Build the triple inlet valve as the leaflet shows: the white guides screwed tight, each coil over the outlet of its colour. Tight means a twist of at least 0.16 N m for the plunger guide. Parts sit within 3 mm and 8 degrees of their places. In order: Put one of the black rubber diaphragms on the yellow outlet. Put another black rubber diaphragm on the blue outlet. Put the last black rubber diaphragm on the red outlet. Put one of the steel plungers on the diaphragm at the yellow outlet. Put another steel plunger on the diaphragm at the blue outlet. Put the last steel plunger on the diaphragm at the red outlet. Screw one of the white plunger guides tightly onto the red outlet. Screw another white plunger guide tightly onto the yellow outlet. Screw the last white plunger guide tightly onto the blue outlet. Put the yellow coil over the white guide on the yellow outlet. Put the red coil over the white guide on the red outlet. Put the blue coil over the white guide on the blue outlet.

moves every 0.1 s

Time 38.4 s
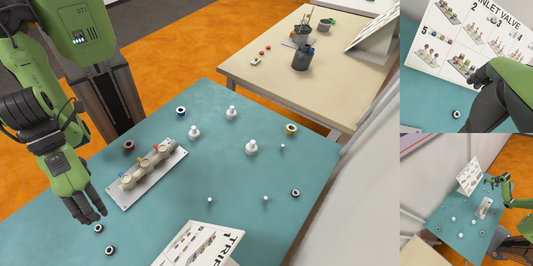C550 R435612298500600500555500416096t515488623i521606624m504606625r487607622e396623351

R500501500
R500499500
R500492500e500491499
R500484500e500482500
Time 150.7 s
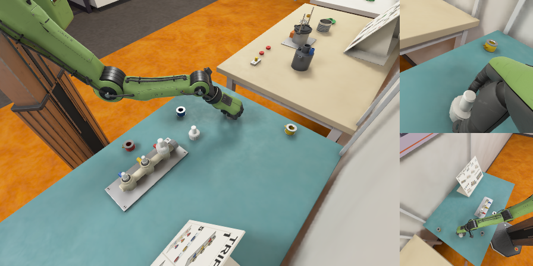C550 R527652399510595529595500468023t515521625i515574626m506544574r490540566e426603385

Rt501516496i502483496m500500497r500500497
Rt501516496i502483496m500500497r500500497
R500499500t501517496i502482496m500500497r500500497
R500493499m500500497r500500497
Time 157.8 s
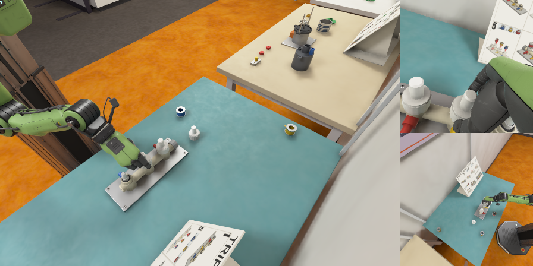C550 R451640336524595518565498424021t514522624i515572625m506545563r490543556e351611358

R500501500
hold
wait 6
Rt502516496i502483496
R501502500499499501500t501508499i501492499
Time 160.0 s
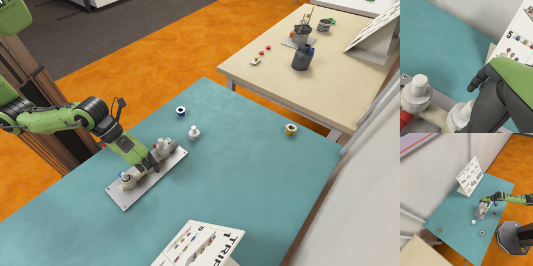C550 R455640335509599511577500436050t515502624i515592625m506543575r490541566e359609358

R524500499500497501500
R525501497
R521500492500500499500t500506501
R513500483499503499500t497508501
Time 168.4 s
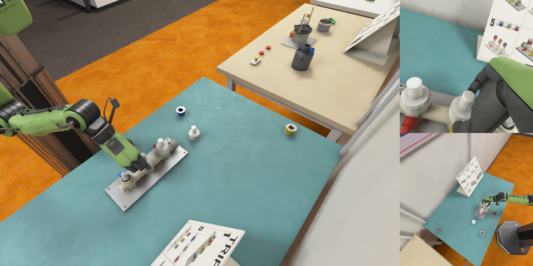C550 R451640336524595519563500423024t515520624i515574626m506544574r490541566e352611358

Rt500504500
Rt500499500i500497499
Rt500503500i501492499m500500499r500500499
Rt500508499i501488498m500500497r500500497
Rt501511498i502487498
Rm500500497r500500497
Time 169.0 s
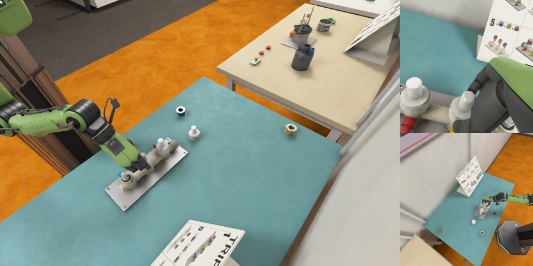C550 R451640336524595519563500423022t515521624i515572625m506544572r490541563e352611358

Rt501511498i501487498m500500497r500500497
Ri501487497m500500497
Rm500500497r500500497
Rm500500497
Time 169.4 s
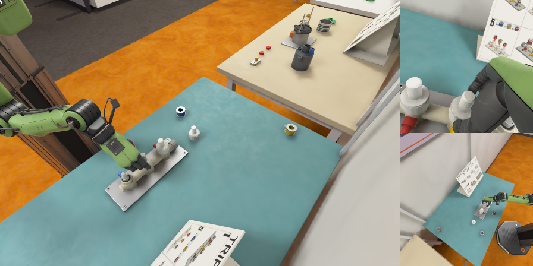C550 R451640336524595519563500423021t515521624i515572625m506544568r490541560e352611358

Rm500500497r500501497
hold
Rm500500497r500501498
hold
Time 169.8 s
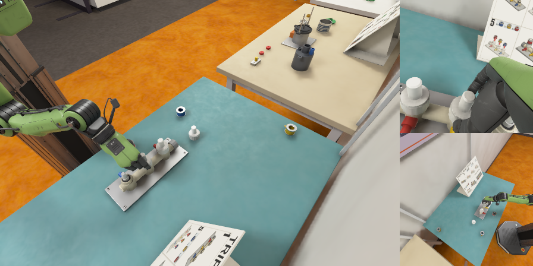C550 R451640336524595519563500423021t515521624i515572625m506544564r490542557e352611358

hold
Rm500501499r499501499
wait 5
Rt501506499i501494499m500500501r500500501
Rt500496500i500504500m500500502r500499502
Rt498495500i502504500m500500503
Rt491497500i508502500r500499502
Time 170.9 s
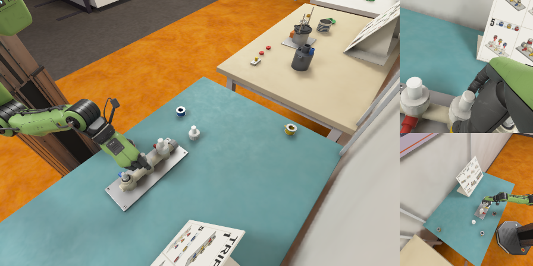C550 R451640336524595519563500423026t515519624i516575625m506545565r489542557e351611358

Rt485502500i515497500m500500502r500500502
Rt483507500i517493500m500500502r500500502
Rt488509500i511492500
Rt497510500i502491499m500500502r500500501
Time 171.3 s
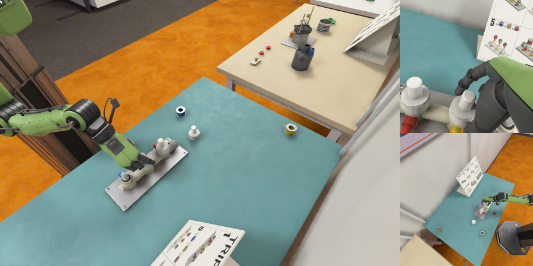C550 R451640336524595519563500423019t496523625i535569626m506545567r489542560e351611358

Rt506513500i495488498r500500501
Rt509514499i492486497
Rt511509500i493489498r500500501
Ri493490497
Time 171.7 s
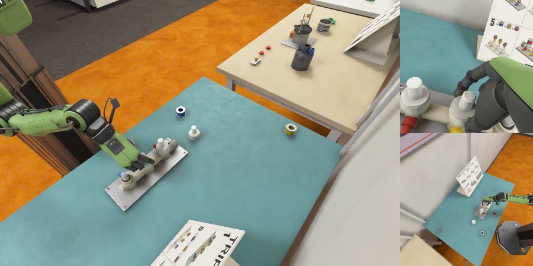C550 R451640336524595519563500423012t497528625i533566626m506545569r489542561e352611358

Rt512508499i492490497
Rt514508499i491490497
Rt515508498i490490497m500500501
Rt516509498i490490497
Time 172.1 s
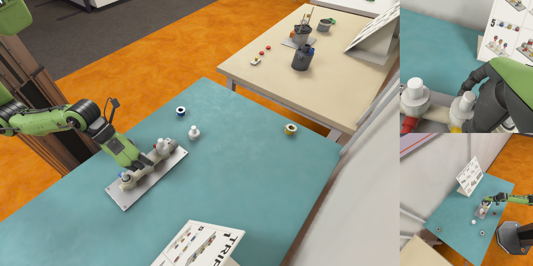C550 R451640336524595519564499423018t503525624i525570626m506545569r489542561e352611358

Rt516510497i491489496
Rt515512497i492488496
Rt514513498i495487497
Rt510498501i496501500r500500501
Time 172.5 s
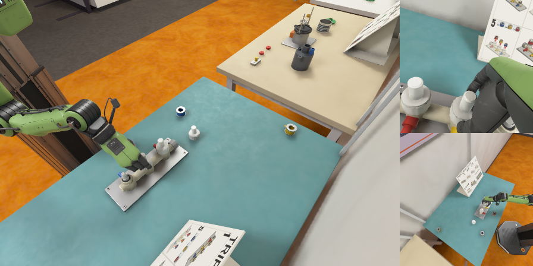C550 R451640337524595519564499423022t510522624i516572626m506545569r489542561e352611358

Rt508495500i497504500
Rt505495500
Rt496497500i505502500
Rt486501500i513498500
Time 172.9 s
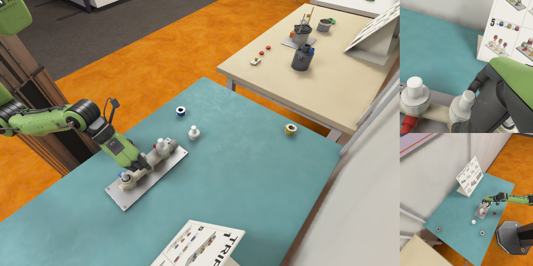C550 R451641336524595519564500423029t514517625i517576626m506545569r489542562e351611358

Rt481506500i519494500
Rt483509500i516492500
Rt493510500i507491499
Rt503512500i498489498
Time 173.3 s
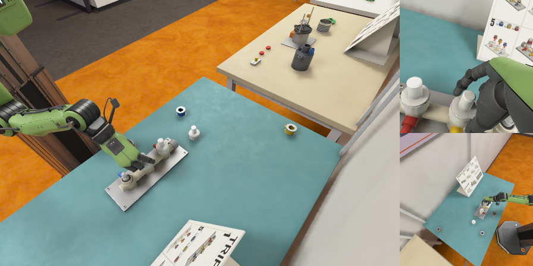C550 R451640336524595519563500423014t496527625i535567625m506545569r489542562e351611358

Rt509514499i493487497
Rt511509500i493489498
Ri493490498
Rt511507499i492490497
